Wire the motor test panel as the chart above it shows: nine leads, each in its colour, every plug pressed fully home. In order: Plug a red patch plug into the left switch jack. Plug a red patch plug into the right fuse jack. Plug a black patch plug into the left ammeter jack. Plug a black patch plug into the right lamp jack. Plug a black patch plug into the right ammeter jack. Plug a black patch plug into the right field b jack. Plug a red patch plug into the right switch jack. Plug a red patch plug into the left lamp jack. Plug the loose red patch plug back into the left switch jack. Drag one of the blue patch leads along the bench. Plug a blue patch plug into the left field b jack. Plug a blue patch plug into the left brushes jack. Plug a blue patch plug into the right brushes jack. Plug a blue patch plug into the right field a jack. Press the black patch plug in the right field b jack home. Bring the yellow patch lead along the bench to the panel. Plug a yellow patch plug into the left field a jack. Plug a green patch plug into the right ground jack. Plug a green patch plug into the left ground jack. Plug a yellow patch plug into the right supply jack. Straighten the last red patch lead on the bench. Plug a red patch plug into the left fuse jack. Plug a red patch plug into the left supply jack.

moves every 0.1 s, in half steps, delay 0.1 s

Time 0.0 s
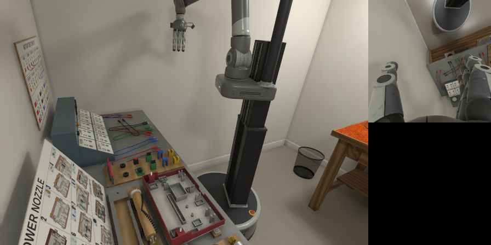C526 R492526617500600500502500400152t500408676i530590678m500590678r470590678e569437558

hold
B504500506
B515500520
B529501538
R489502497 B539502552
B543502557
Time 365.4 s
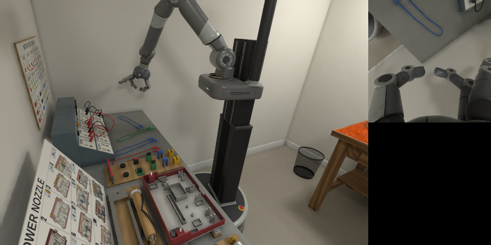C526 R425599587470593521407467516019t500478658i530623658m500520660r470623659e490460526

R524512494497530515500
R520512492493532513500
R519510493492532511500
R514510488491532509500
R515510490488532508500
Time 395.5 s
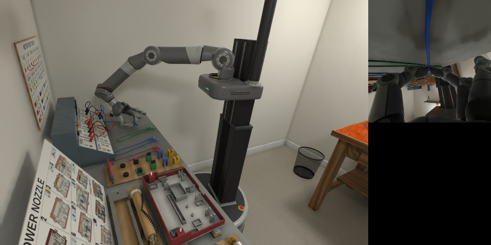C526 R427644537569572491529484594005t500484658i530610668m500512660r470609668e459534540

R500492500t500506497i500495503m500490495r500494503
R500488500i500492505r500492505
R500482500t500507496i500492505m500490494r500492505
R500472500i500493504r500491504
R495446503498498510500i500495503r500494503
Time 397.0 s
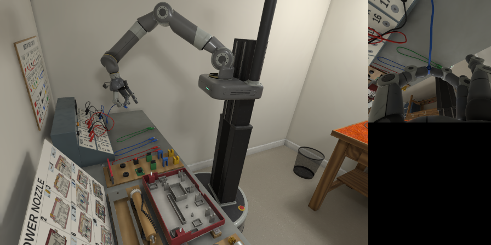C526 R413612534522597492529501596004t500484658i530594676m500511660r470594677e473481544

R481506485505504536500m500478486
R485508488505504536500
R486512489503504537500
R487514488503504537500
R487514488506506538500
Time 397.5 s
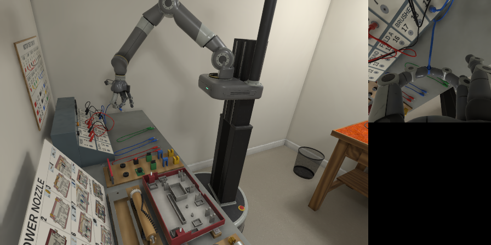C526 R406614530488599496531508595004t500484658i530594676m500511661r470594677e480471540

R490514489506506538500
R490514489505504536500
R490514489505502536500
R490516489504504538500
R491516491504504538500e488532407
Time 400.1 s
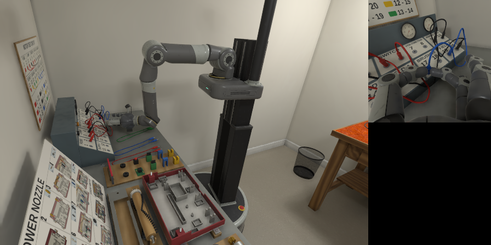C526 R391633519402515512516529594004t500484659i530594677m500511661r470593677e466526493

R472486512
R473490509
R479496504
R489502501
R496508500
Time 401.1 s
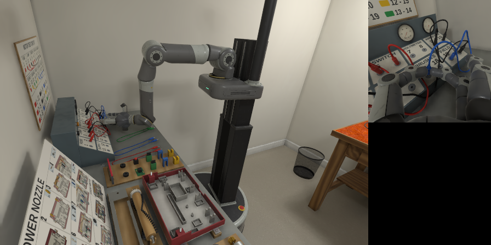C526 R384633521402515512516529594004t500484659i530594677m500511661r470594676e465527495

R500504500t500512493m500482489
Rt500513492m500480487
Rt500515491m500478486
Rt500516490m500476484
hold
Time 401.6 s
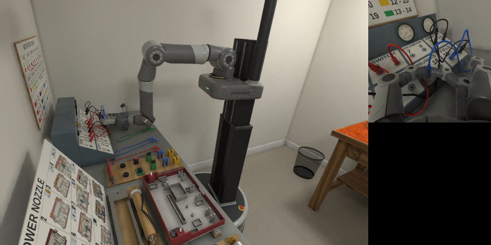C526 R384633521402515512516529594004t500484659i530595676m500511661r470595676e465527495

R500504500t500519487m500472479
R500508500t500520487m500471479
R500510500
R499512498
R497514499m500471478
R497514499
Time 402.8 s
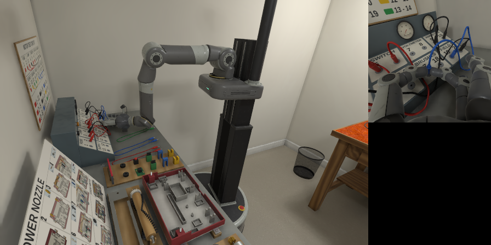C526 R384635520402515512516529594004t500484659i530595676m500511661r470595676e465529495

R501500502t500513492i500510495m500481487r500510495
R499498503t500502497i500517491m500497495r500523486
R499498503499500498500t500496500i500525484m500507499
R499496503500496487500t500495499m500508499r500516489
R499494503498492474500t500495499i500514489m500509500r500514489
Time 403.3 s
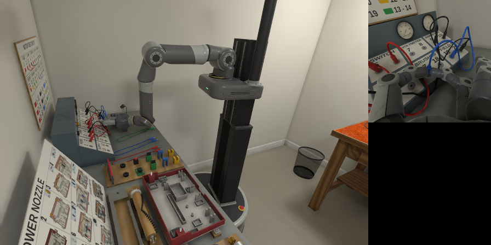C526 R384635520402517511516529594007t500483658i530615665m500513659r470613666e465528495

R499492503497492468500m500504500r500511491
R499492503496492466500t500499500m500501500r500506495
R498494501495492464500
R498492501495492464500e511432517
R499492503496490466500e512436519
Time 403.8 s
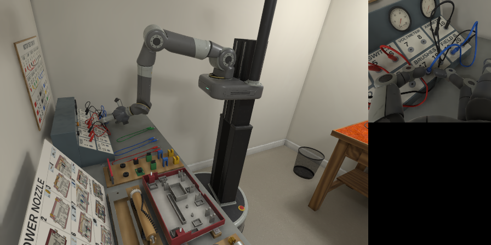C526 R384634521411545503517527595016t500479658i530624657m500519660r470625656e466510499

R499492503498490465500e510440529
R497492504498492465500
R496492502497492468500
R498494501498494479500
hold
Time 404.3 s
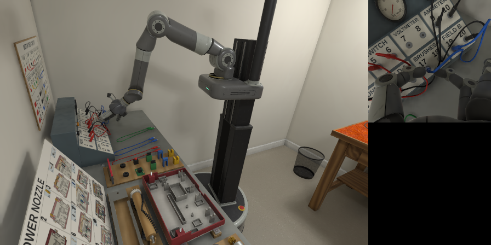C526 R384632521428569496518524595016t500479658i530624657m500519660r470625656e469495507

R499500498499500498500
hold
hold
R498498501
Rt500505500m500496500
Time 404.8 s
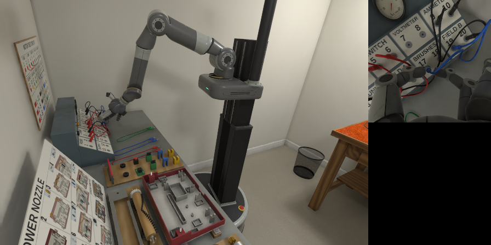C526 R384633521429571495518524595016t500479658i530624657m500519660r470625656e469493509

hold
Rt500505500m500495500
Rt500504500m500495500
Rt500503500m500495500
Rt500498500m500499500
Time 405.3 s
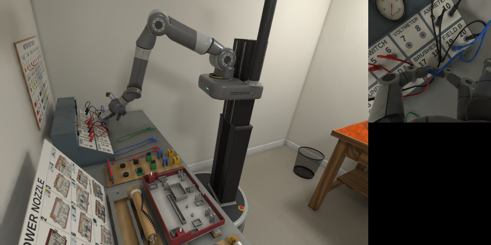C526 R383632521429571495518524595006t500485658i530624657m500513660r470625656e469493509

Rt500506496i500497502m500490494r500497503
Rt500513492i500493506m500480487r500493506
Rt500518488i500492506m500473481r500493506
Ri500492506r500492506
Rt500518488i500492506r500492506
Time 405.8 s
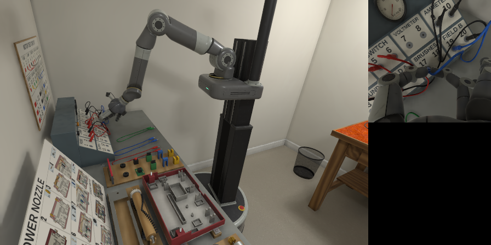C526 R384632521429571495518525595004t500484658i530618662m500512660r470619662e469493509

R498506501t500519488i500492505m500473481r500492506
R497510499i500492505r500492505
R494516496i500492505r500492505
R491520496i500492505m500472481r500492505
R491524496i500493504r500492505
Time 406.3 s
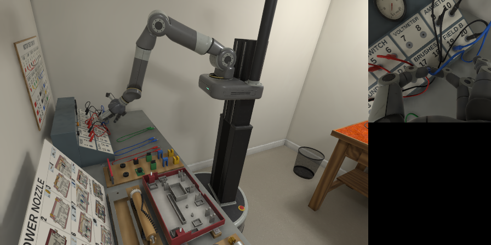C526 R383633521429570495518525595004t500485658i530606670m500512660r470607670e468494509

R491524496i500492504r500492505
R492518497i500492504r500494503
hold
hold
R497510499t500516490i500501500m500475483r500503499
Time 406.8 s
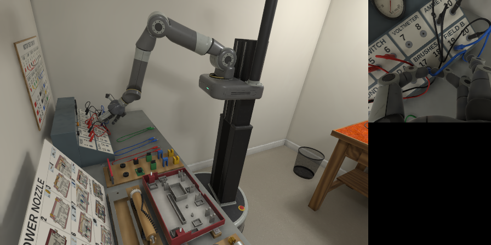C526 R383634520429570495518525595005t500485658i530596676m500513660r470598675e468495509

R501502502t500507495i500513493m500487492r500513493
R504500503t500497499i500522487m500502498r500522486
R505498502t500493501i500520488m500508500r500520486
R516492501t500492500i500516489m500510500r500514489
R528486502i500511491e511482490
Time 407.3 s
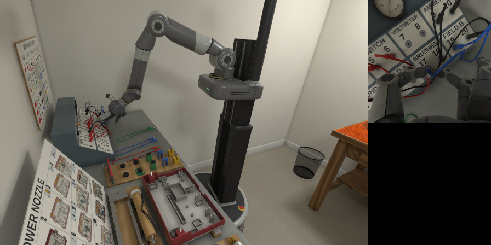C526 R384634521429571495518525595011t500481658i530616664m500515659r470619662e468494509

R535480502t500497500m500503501r500504496
R540476504r500504496
R547472509
R553468516m500499500r500503497
R553466520e521458510
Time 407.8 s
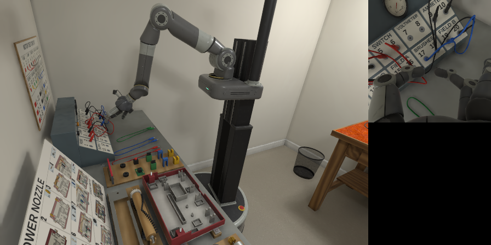C526 R395627523429571495518524595021t500477658i530625657m500521660r470621660e472487509

R551464521502498499500t500501500e523458506
R539462511506496490500r500503497e533450499
R526462502512494480500e541446492
R517466494519492475500r500503497e543448492
R512470487519490472500r500503497e540454495
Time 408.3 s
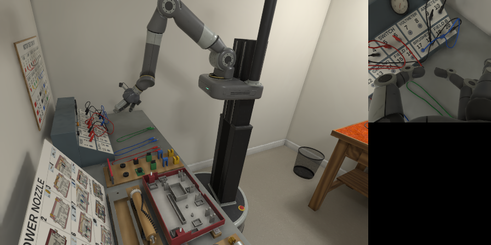C526 R407617526436577498516516597019t500478658i530625657m500520660r470619662e480473509

R510474484519490470500r500503497
R512476485519490468500r500506494
R513478482519488468500
R515480481518486469500
R520486481516486469500
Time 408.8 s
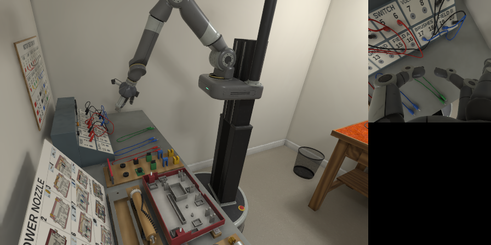C526 R411611522460591508507495600019t500478658i530625657m500520660r470618662e489463511

R523488479516486469500
R528492476516484469500
R531494473514482470500
R536500475512482471500
R541504475512480471500
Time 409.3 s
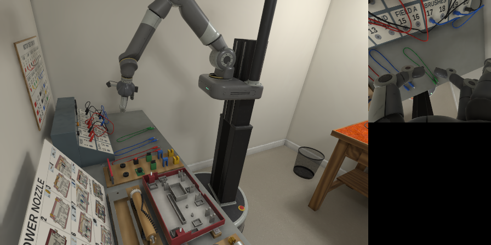C526 R419608516483597517489481597019t500478658i530625657m500520660r470619662e489462516

R546508472512478471500
R550512470511478474500e489514488
R557518471511478474500e488516486
R562522473510476475500
R566528471510474475500
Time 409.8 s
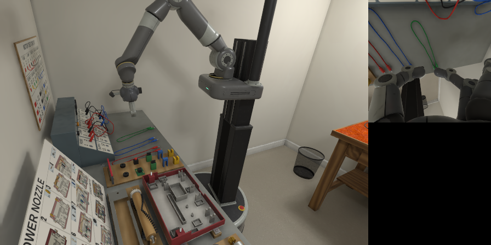C526 R434612508503596527463476590019t500478658i530625657m500520660r470619662e487465513

R572534470508474476500
R578540472508476476500
R577542474507476478500
R567542477506478481500
R556540482505482484500
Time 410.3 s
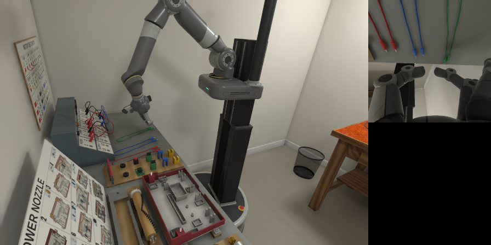C526 R455622501516592536437481576019t500478658i530625657m500520660r470619662e484471504

R539534489503488487500
R526528494501494493500
R514516497
hold
R500500500
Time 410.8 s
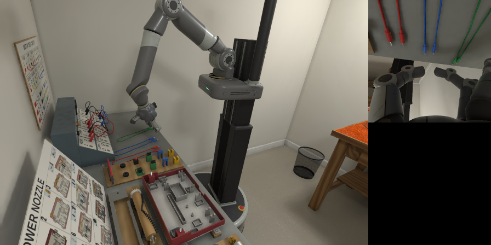C526 R463629499520589540430484570019t500478658i530625657m500520660r470619662e482478498

hold
hold
hold
R499520498510502493500
R499542498517502485500e466572473
R499554498520502481500e464588469
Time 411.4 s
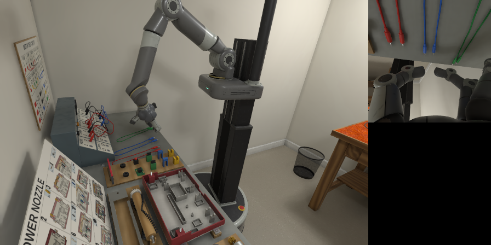C526 R463630499522588542430484570019t500478658i530625657m500520660r470619662e480480497

R499552498520504483500e469592466
R502548499521504485500
R500548500520504486500
R500542500512502489500
R500532500
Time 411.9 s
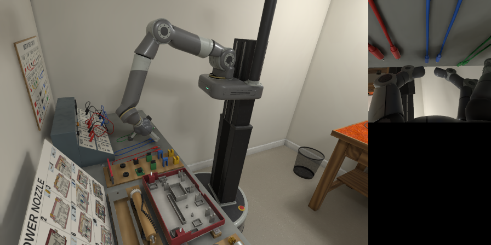C526 R464644499537573557430482569019t500478658i530625657m500520660r470619662e472505488

R501522502
R501518502
R500514500
R500510500
Rt500504501m500495500
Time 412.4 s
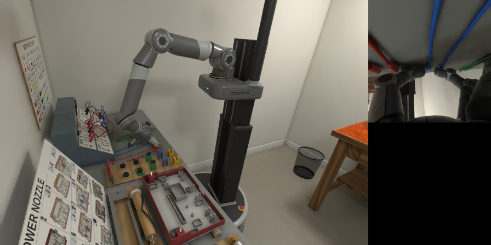C526 R464650499539572558430482569018t500479657i530625657m500520660r470619662e471512486

Rt500504501
R498508501m500495500
Rt500503501m500495500
Rt500503501m500495500
Rt500503501m500495500
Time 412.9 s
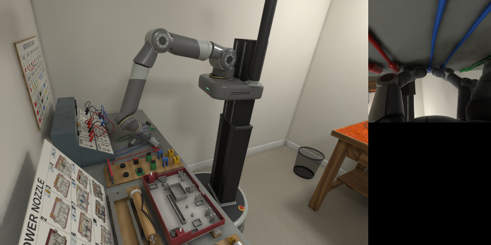C526 R464650498539572557430483569009t500482657i530625657m500514660r470619662e471512487

Rt500503501m500495500
Rt500499500m500499499
Rt500501499i500497502m500496497r500504496
Ri500493506m500495497r500500499
R497502504i500493506r500497502
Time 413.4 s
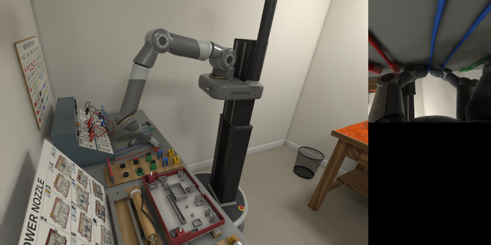C526 R464650498539572558430483569005t500483657i530623658m500511660r470618663e471512486

R497494504t500502500i500492506r500496503
R499486503i500492506r500498502
R502480499i500492506m500497498r500501499
R502476499i500494504m500498499r500504497
R500472500i500495503r500504497
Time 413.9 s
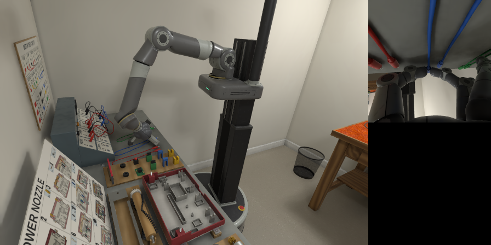C526 R464647499539572558430482569005t500483658i530612667m500511660r470611668e472510486

R498478501i500498501r500501499
R500490500r500500499
R500498500
R500500500i500502499r500498501
hold
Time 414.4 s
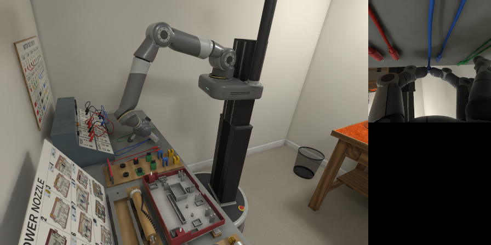C526 R464643499538572558430482569005t500483658i530609669m500511660r470613666e473506487

Rm500496498
R500498500t500504498i500499501m500493497r500497502
R500496500t500506497i500494504m500490495r500493504
R500492500i500492505r500492505
R500490500t500507496i500492505m500489494r500492505
R500482500i500494503r500492504
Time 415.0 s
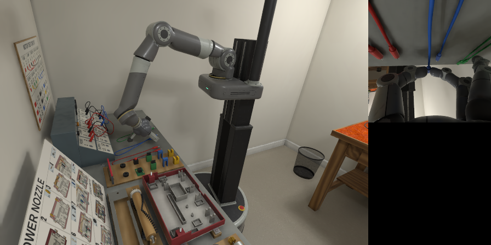C526 R464642499539572558430482569004t500483658i530605672m500511660r470605671e473505487

R500472500i500495503r500492504
R497446499499502503500i500496502e511450517
R495420498496502505500i500496502r500496502
R488418499488506513500t500508496i500498501m500488494
R487434500482512523500t500510495i500498501m500486492
